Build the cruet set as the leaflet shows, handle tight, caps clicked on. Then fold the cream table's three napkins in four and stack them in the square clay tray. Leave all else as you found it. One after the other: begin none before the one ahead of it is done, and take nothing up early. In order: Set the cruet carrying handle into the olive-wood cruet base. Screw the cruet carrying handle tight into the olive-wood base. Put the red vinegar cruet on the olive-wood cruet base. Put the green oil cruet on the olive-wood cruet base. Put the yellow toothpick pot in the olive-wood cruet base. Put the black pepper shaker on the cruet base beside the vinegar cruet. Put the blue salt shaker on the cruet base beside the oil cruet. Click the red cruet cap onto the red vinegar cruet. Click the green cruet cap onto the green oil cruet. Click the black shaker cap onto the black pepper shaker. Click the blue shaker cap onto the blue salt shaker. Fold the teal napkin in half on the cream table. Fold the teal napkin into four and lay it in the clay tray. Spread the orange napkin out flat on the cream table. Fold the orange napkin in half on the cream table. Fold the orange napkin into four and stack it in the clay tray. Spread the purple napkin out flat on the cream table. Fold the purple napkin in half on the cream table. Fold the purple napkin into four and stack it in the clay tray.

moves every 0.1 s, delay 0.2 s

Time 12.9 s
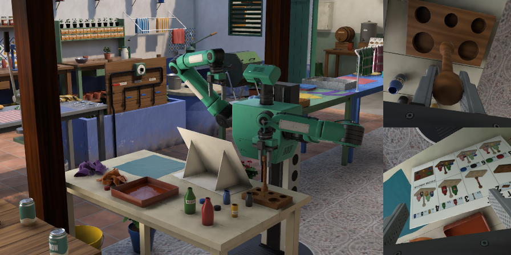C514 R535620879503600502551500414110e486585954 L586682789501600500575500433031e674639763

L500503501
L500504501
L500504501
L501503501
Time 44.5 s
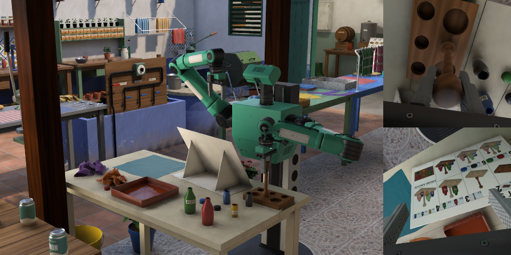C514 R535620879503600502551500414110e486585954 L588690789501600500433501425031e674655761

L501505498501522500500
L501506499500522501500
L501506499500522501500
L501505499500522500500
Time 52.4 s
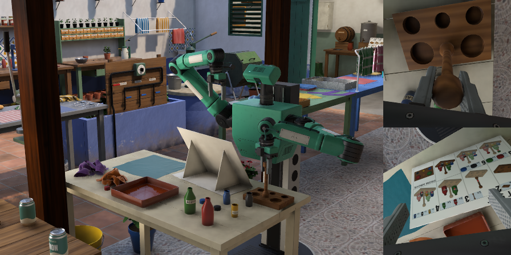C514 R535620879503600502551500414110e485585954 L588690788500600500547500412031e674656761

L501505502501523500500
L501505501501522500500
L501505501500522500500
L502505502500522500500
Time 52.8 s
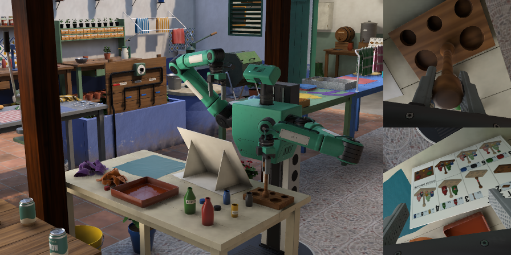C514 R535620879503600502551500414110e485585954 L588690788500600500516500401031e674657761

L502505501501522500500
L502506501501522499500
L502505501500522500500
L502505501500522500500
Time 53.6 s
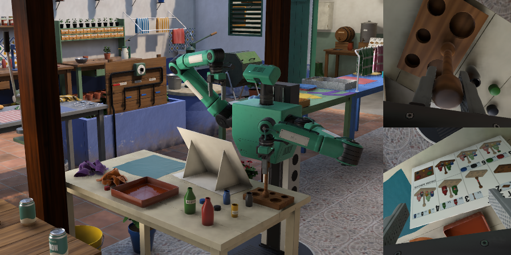C514 R535620879503600502551500414110e485585954 L588690788500600500456500410031e673659761

L502506501500522499500
L502505500501522499500
L502505500501522500500
L502505501501522500500
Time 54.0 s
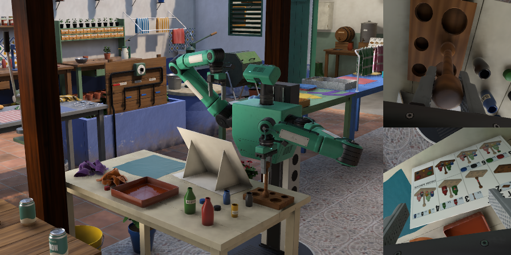C514 R535620879503600502551500414110e485585954 L588690789500600500430500429031e673660761

L502505500501522500500
L502506500501522500500
L502506500500522500500
L502505500500522499500
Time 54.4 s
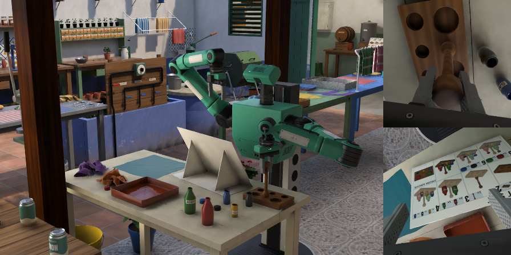C514 R535620879503600502551500414110e485585954 L588690789500600500411500454031e673661761

L502505500500522499500
L502505500501522500500
L502505500501522500500
L502506500501522500500
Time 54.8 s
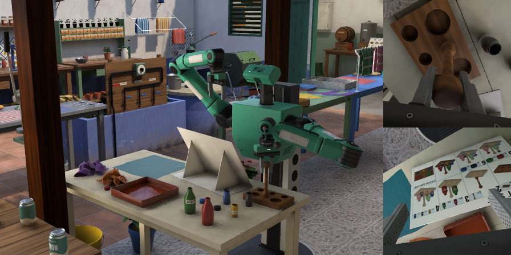C514 R535620879503600502551500414110e485585954 L588690789500600500401500483031e672661760

L502506499500522500500
L502505499500522500500
L502505499501522499500
L502505499501522499500
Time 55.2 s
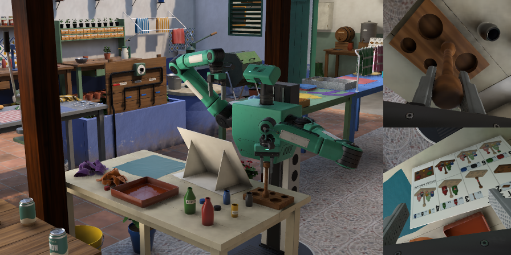C514 R535619879503600502551500414110e485585954 L588690789500600500401500515031e673662761

L502506499501522500500
L501506499500522500500
L501505499500522500500
L501505499501522500500
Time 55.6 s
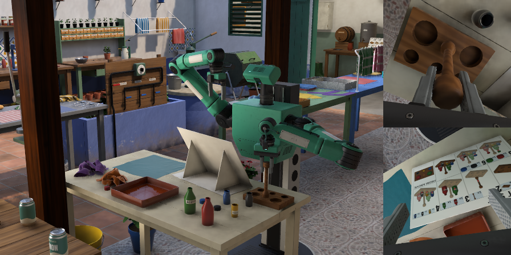C514 R535619879503600502551500414110e485585954 L588690789500600500410500544031e673663761

L501505499501522499500
L501506499501522500500
L501506499500522500500
L501505499500522500500
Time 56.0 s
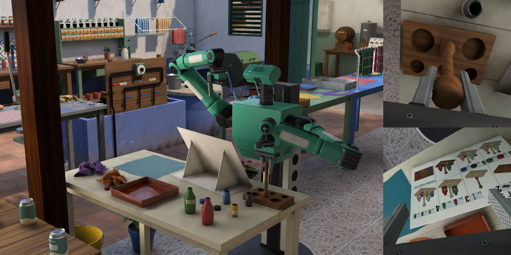C514 R535619879503600502551500414110e485585954 L589690789500600500429500570031e672664761

L501505499501522499500
L501505499501522499500
L501505499501522500500
L500505499500522500500
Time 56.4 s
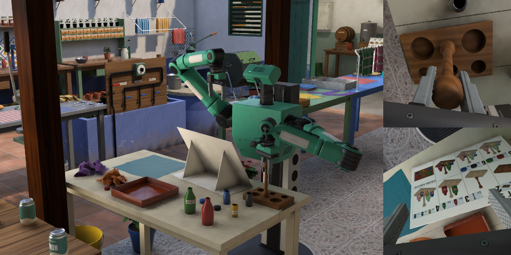C514 R535620879503600502551500414110e485585954 L589690788501600500454500589031e672665761

L500506499500522500500
L500505499501522500500
L500505499501522500500
L500505499500517500500
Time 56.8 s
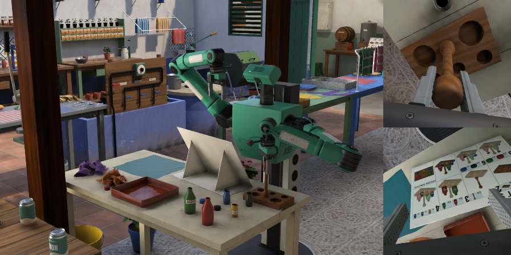C514 R535619879503600502551500414110e485585954 L589690788500600500483500599031e672666761

L500505499500509500500
hold
hold
L500500500500500500516
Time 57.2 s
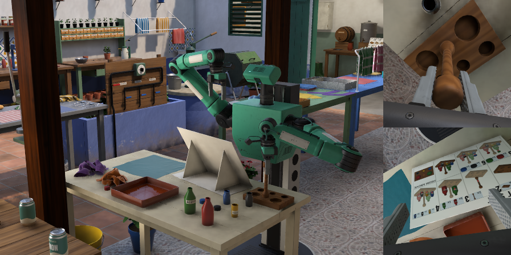C514 R535619879503600502551500414110e485585954 L589690788500600500503500600031e672666761

L500499500500499499500e501494499
L500500500500494499500e504489499
L501499501500486500500
L502498502499470500500
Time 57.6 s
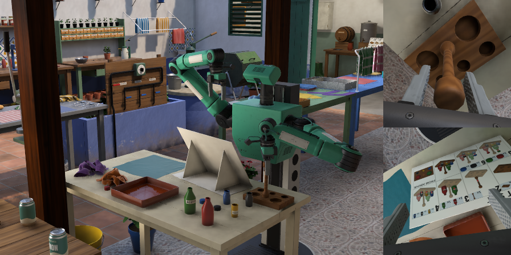C514 R535620878503600502551500414110e485585954 L588690788501600501502499600047e672665761

L501498502499455500500
L500500502499447500500
L500500502499445499500e500494500
Re498498499 L500500502499445499500
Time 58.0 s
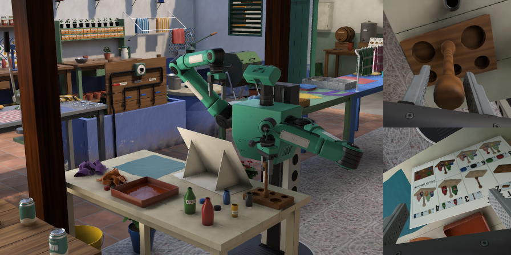C514 R535619879503600502551500414110e486586954 L589690788500600501454500589047e673663761

L500499502499445500500
L500500502499445500500
L500498501499445500500e500496500
L499500501499445499500
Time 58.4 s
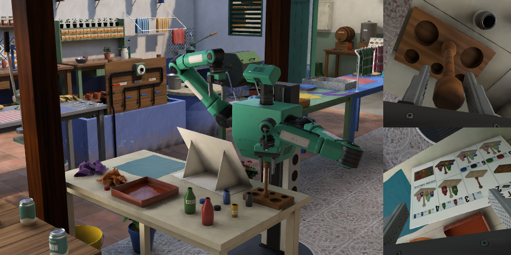C514 R535620879503600502551500414110e485585954 L589690788500600500404500530047e673662761

L499499501499445499500
L499499502499445500500e499494500
L500499501499445500500
L500499501499445500500
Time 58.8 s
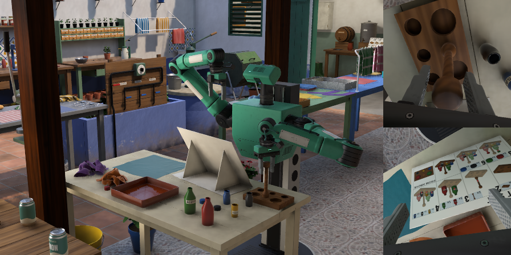C514 R535619879503600502551500414110e485585954 L588690788501600500412501453047e673660761

L500500501499445500500
L499500500499445500500
L499499500500445499500
L500499500500445499500e499495499
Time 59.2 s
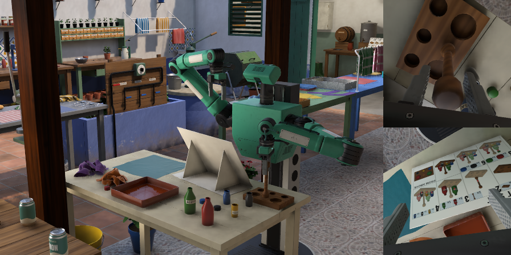C514 R535620879503600502551500414110e485585954 L588690788500600500472500404047e673659761

L500499500499446500500
L500499500499455500500
L501499501499466500500
L501499501500477500500
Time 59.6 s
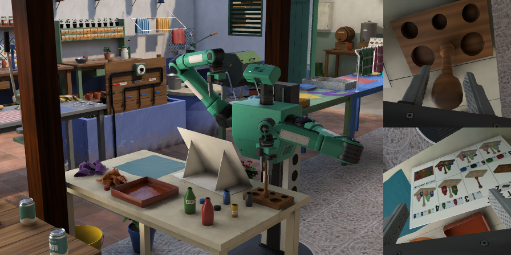C514 R535620878503600502551500414110e485585954 L588690788500600500548500412047e674657761

L500499501500484500500
L500499501500492500500
hold
hold
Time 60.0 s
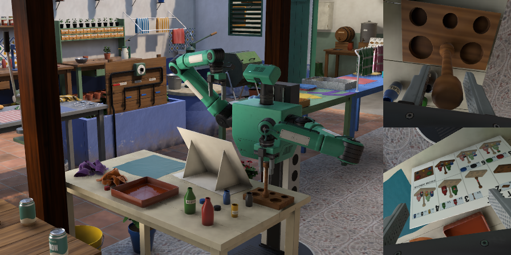C514 R535619879503600502551500414110e485585954 L588690788500600501573500431047e674657761

L500499501500500500460
L500500501500500500460
L500500501500500500466
hold
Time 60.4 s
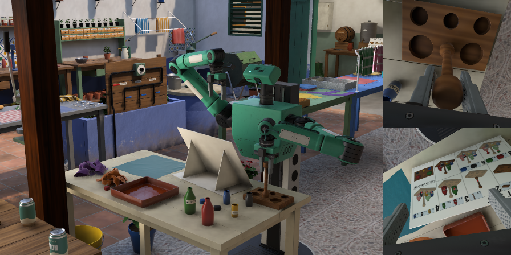C514 R535620879503600502551500414110e485585954 L588690788501600501573500432031e674657761

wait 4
L501501501
L501502501
L500504501500502500500
L500504501500505500500
L500505501500511500500
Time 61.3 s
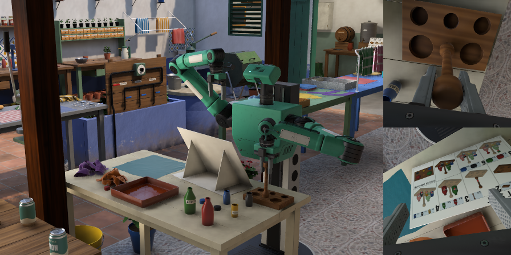C514 R535619879503600502551500414110e485585954 L588690788500600501573500431031e674657761

L500505501500517500500
L501505502500521500500
L501505502500522500500
L501505502501522500500
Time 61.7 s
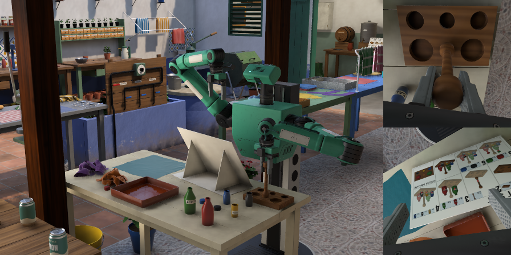C514 R535620879503600502551500414110e485585954 L588690788500600500560500420031e674657761

L501505502501522500500
L501505502500522500500
L501505502500522500500
L501505502500523500500
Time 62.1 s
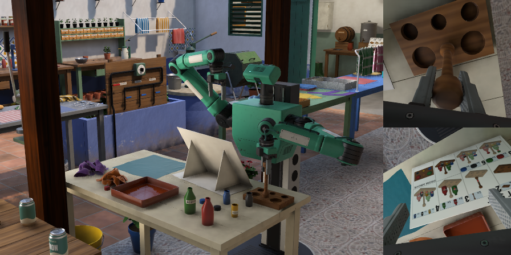C514 R535620879503600502551500414110e485585954 L588690788500600500532500405031e673658761

L501505502501523500500
L501505502501522500500
L501505502501522500500
L501505502500522500500
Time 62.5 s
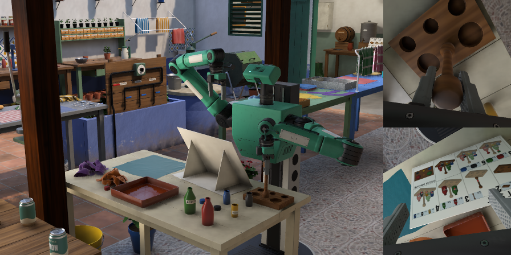C514 R535620879503600502551500414110e485585954 L588690788500600500501500400031e673659761

L501504502500522500500
L501505502501522500500
L501505502501523500500
L502505502501523500500
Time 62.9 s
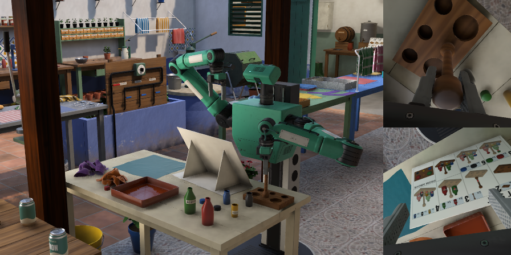C514 R535620879503600502551500414110e485585954 L588690788500600500471500404031e673660761

L502505501500522500500
L502505501500522499500
L502505502500522499500
L502505502501522500500
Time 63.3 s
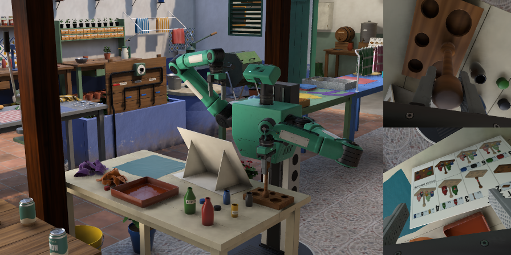C514 R535620879503600502551500414110e485585954 L588690789500600500442500418031e673661761

L502505501501523500500
L502505501501523500500
L502505501501522500500
L502505501501522500500
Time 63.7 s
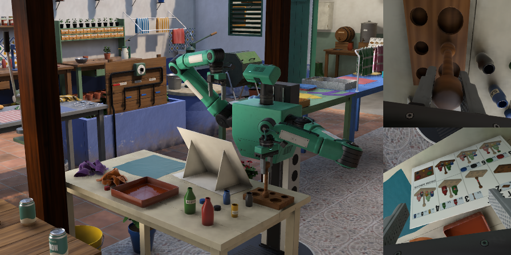C514 R535620879503600502551500414110e485585954 L588690789500600500420500441031e673661761

L502505501501522499500
L502505501500522499500
L502505501500522500500
L502505501501522500500
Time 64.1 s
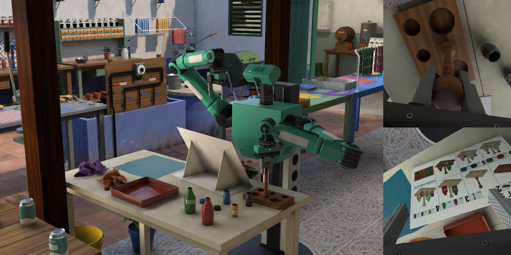C514 R535620879503600502551500414110e485585954 L588691789500600500405501468031e672662761

L502505501501523500500
L502505501501523500500
L502505501500522500500
L502505501500522500500
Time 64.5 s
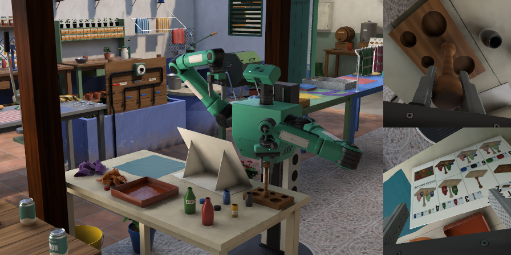C514 R535620879503600502551500414110e485585954 L588691789500600500400500499031e672663761

L502505500501522499500
L502505500501522499500
L502505500500522500500
L502505500500523500500
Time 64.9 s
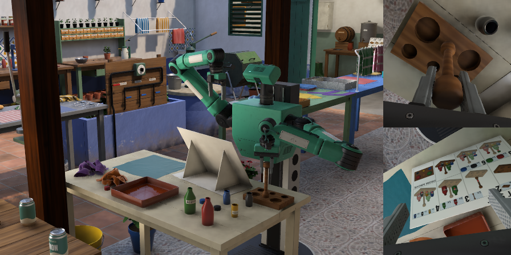C514 R535620879503600502551500414110e485585954 L588691789500600501404500530031e672664761

L502505500501523500500
L502505500501522500500
L502505500500522500500
L501505500500522500500
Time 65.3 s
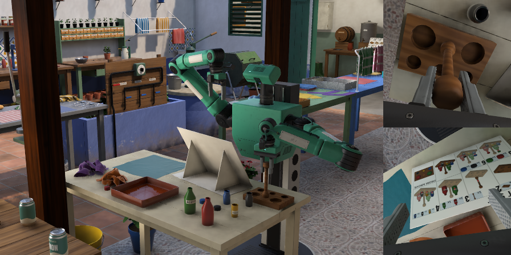C514 R535620879503600502551500414110e485585954 L589691789500600500419500558031e672665761

L501505500501522500500
L501506500501522500500
L501505500500522500500
L501505500500522499500
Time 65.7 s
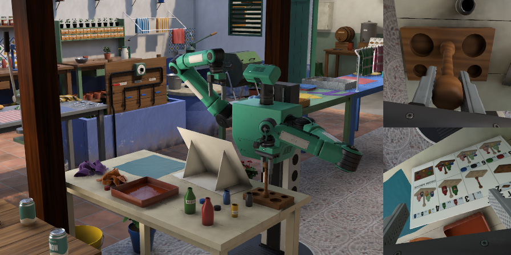C514 R535619879503600502551500414110e485585954 L589691788500600500440500580031e672666761

L501505500500523499500
L501505500501523500500
L501505500501522500500
L501505500500522500500
